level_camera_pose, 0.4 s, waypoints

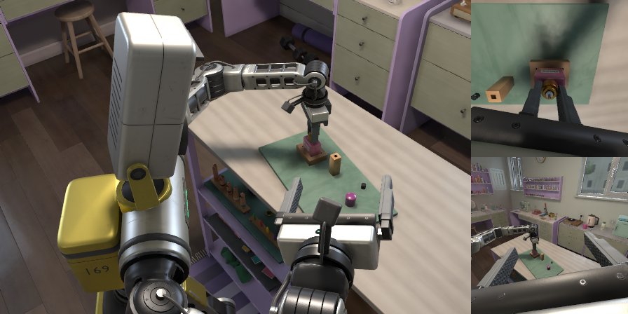R 106 472 424, 30 9 95, 93 -25 -27, 110. L 160 914 1035, 0 100 0, -17 0 98, 25. Base. Camera 1008, -5 69 72, 100 8 0
R526618356530509595593475473110 L540728509500600500483500598025 B500500500

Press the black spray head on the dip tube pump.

L540728509500600500483500599040
